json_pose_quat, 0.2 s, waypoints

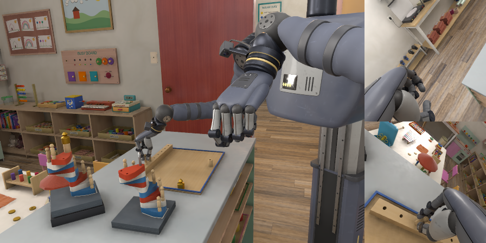R 336 -591 75, 0 0 -100, 54 -84 0, 5, tips 15 34 125, 24 52 126, 6 56 125, -10 40 66, -21 39 60. L 453 115 353, 0 0 -100, -98 -18 0, 9, tips 18 -30 106, 18 -64 107, 7 -44 74, -10 -40 66, -22 -39 59. Base. Camera 782 494 541, -49 -83 -26, -85 52 -5
{"right": {"position": [0.336, -0.591, 0.075], "rotation": [0.002, -0.960, -0.279, 0.000], "gripper": 0.005, "thumb": [0.015, 0.034, 0.125], "index": [0.024, 0.052, 0.126], "middle": [0.006, 0.056, 0.125], "ring": [-0.010, 0.040, 0.066], "little": [-0.021, 0.039, 0.060]}, "left": {"position": [0.453, 0.115, 0.353], "rotation": [0.001, 0.769, -0.639, 0.002], "gripper": 0.009, "thumb": [0.018, -0.030, 0.106], "index": [0.018, -0.064, 0.107], "middle": [0.007, -0.044, 0.074], "ring": [-0.010, -0.040, 0.066], "little": [-0.022, -0.039, 0.059]}, "base": [0.000, 0.000, 0.000]}

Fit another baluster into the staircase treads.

{"right": {"position": [0.336, -0.590, 0.094], "gripper": 0.000, "thumb": [0.016, 0.049, 0.120], "index": [0.023, 0.050, 0.124], "middle": [0.006, 0.053, 0.123], "ring": [-0.010, 0.040, 0.063], "little": [-0.021, 0.039, 0.057]}, "left": {"thumb": [0.018, -0.029, 0.106], "little": [-0.021, -0.040, 0.059]}}
